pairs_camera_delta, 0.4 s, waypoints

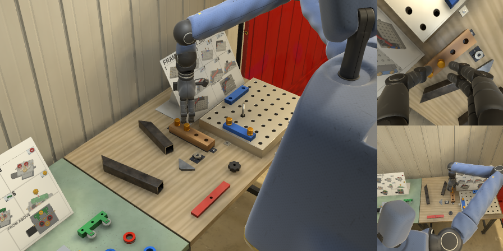R -9 -43 1854, 0 78 62, 10 62 -78, 36, tips 0 -30 177, 15 28 178, -15 28 178. Base. Camera 1238, 0 -78 -63

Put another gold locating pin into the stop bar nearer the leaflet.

position x=+1 y=+38 z=+30 rotation rx=+0.0 ry=-0.1 rz=+0.1 grip=-1 thumb thumb_x=+0 thumb_y=+0 thumb_z=+0 index index_x=+0 index_y=+0 index_z=+0 middle middle_x=+0 middle_y=+0 middle_z=+0
